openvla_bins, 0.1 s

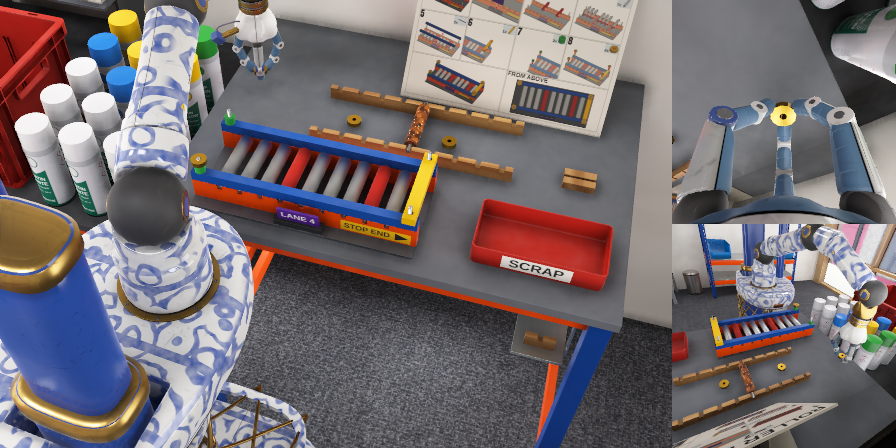R -163 -334 1667, 1 66 75, -12 -74 66, 24, tips 0 -20 146, 16 10 146, -18 10 146. Base. Camera 1077, -1 -66 -75

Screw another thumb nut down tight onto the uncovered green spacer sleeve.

126 132 118 128 105 103 16 128 128 128 128 128 128 128 128 128 128 128 128
